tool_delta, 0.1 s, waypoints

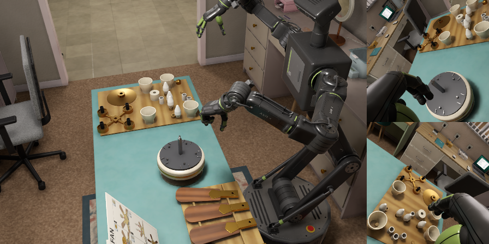R 105 787 1631, 0 100 0, -99 0 -12, 96, tips 15 -12 123, 21 106 124, 4 106 125, -13 107 122, -28 104 102. L 85 884 1073, 2 100 3, 78 0 -63, 49, tips 15 -16 124, 24 -79 125, 6 -79 125, -10 -40 66, -21 -39 60. Base. Camera 1220, -2 63 78, 100 4 0

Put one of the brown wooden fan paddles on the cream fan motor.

R500500501500500500500 L490521547498501526501t500501500i500500500m500500500r500500499l500501500
